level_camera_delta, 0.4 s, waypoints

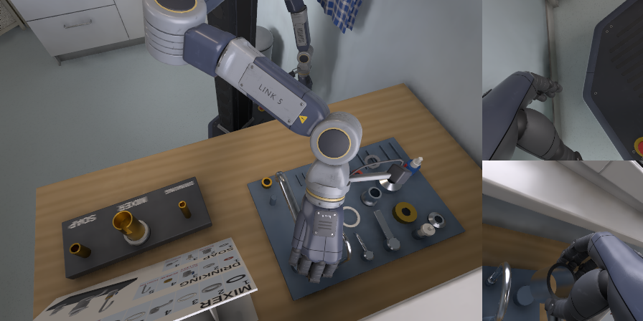R 138 533 112, 0 100 -1, -12 -1 -99, 46, tips 15 16 124, 22 77 125, 4 77 125, -12 69 122, -27 71 109. L 274 1069 1027, -37 87 32, -66 -49 57, 96, tips 15 12 123, 21 -106 124, 4 -106 125, -13 -107 122, -28 -104 102. Base. Camera 1505, 0 86 50, 100 0 0

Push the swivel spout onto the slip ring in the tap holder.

R500476501501500500485t503535490i498479495m501486496r500500500l500500500 L500500500 B500500500
